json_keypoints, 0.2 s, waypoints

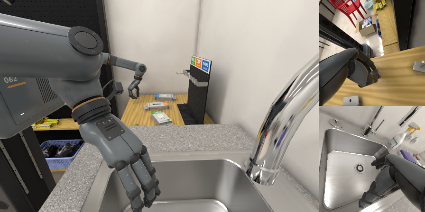R 521 -262 192, 0 0 -100, 82 -57 0, 96, tips 17 -13 122, 29 106 123, 6 107 125, -18 107 121. L 352 599 58, 23 14 -96, 84 47 27, 16, tips 16 -31 124, 25 -63 125, 6 -63 125, -13 -56 121. Base. Camera 593 -466 440, -5 92 -40, 100 5 0
{"right": {"points": [521.5, -261.7, 312.5, 473.7, -228.7, 192.5, 568.8, -295.1, 192.4], "thumb": [16.9, -12.7, 121.9], "index": [29.1, 106.0, 123.5], "middle": [5.6, 107.0, 124.6], "ring": [-18.0, 106.8, 121.1]}, "left": {"points": [324.5, 582.1, 173.4, 367.1, 607.4, 62.7, 337.0, 590.4, 53.0], "thumb": [16.4, -30.8, 124.0], "index": [24.9, -63.0, 124.9], "middle": [5.6, -63.4, 125.1], "ring": [-13.4, -56.5, 121.3]}, "base": [0.0, 0.0, 0.000]}

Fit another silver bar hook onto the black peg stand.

{"right": {"points": [521.5, -261.7, 312.3, 473.7, -228.7, 192.4, 568.9, -295.1, 192.3]}, "left": {"points": [325.1, 581.8, 184.9, 361.3, 603.3, 72.0, 343.6, 593.3, 66.5], "thumb": [17.7, -42.3, 121.2], "index": [24.1, -56.6, 123.1], "middle": [5.6, -58.8, 123.4], "ring": [-13.0, -56.4, 121.3]}}
